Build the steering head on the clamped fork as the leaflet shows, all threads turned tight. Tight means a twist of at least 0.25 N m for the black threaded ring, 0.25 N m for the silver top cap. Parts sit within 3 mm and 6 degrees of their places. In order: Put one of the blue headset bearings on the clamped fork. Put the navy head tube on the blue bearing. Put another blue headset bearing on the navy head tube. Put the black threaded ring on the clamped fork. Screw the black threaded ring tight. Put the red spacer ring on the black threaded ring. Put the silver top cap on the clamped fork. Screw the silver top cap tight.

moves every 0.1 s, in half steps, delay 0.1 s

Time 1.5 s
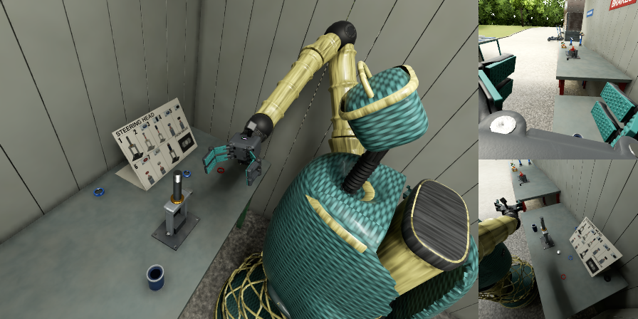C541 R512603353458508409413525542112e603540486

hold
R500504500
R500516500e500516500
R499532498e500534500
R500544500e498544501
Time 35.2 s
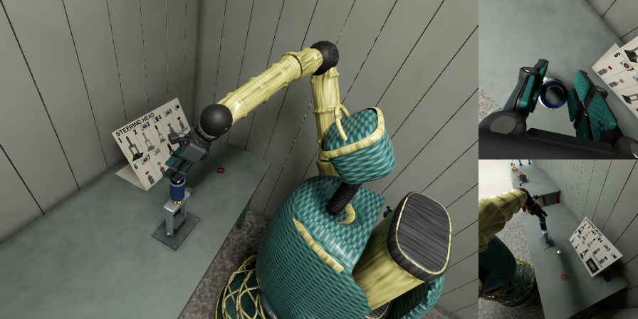C541 R473638382452588495490500599040e586554464

R500522500
R500516500
R500510500
hold
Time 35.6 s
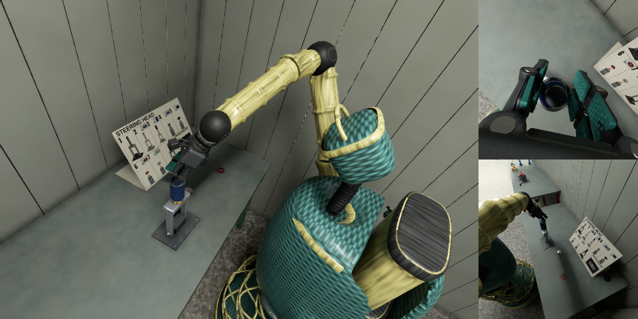C541 R473642382452588495490500599040e584555464

hold
R500504500499500498518
R500502500
hold
hold
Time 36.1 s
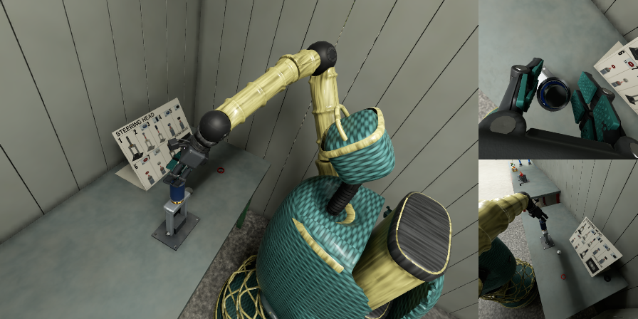C541 R473642382453588495490500599058e584555464

hold
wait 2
R500470500
R500444500
R502438504500502500500
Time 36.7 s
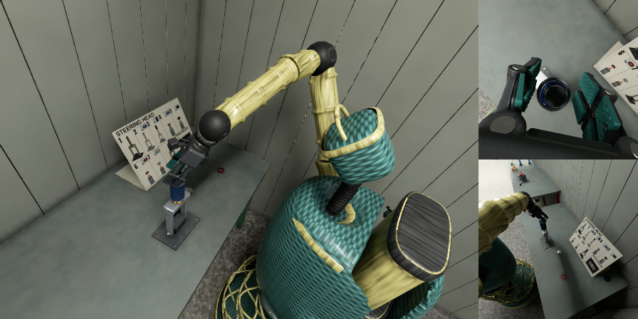C541 R473640382453588495490500599058e585555464

R499448513497506499500
R498456540495514498500
R498462571495522498500
R498468590492528497500
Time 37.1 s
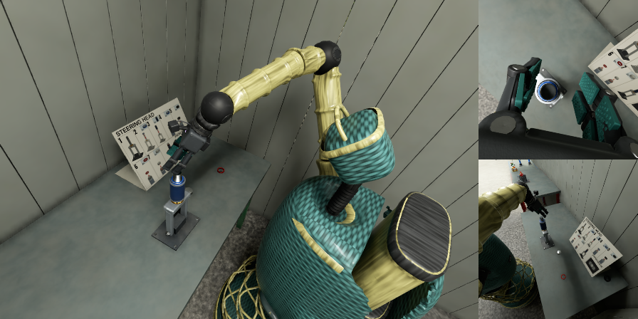C541 R472628386453588496495502600058e589554467

R497472597491532495503
R495476603491532495500
R497480602493532494500e534502518
R497484602493532494500
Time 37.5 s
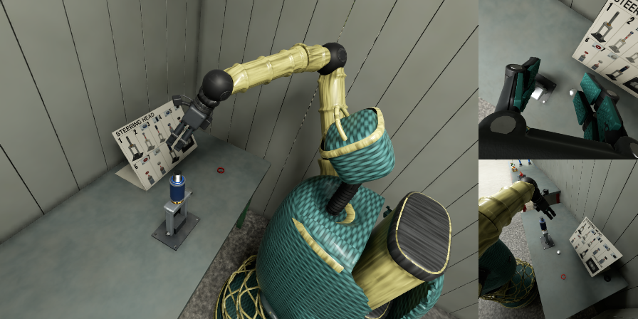C541 R472621407455589500518509598061e598556473

R495486603491532495500
R496490605493532494500
R496490606494532496500
R497492602494532496500
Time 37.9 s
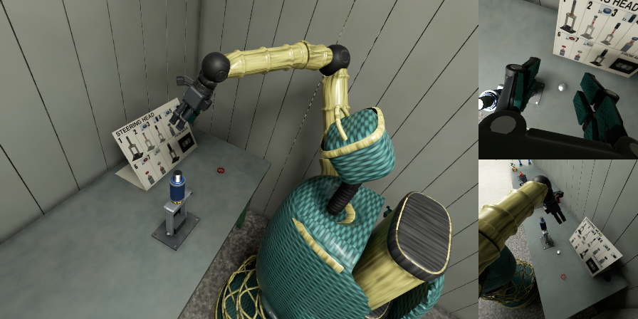C541 R471618430460591505542513590061e604558478

R497496602493532494503
R496500605491532495500
R496504605492532497500
R496506605494532496500
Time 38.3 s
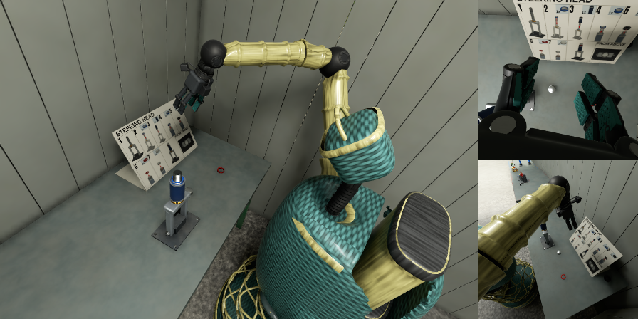C541 R470617453465593508562517576064e606560482

R497508602493532494500
R495512603493532494500
R495516603493532494500
R497520602492532497500
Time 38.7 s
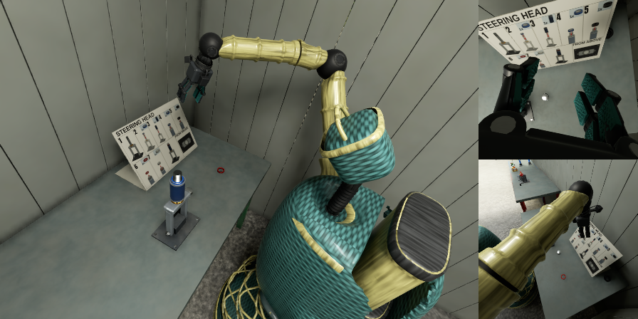C541 R469619476471595510580518558064e606564486

R496526600492532497503
R495530598493530494500
R492534597493532494500
R493540595494532496500
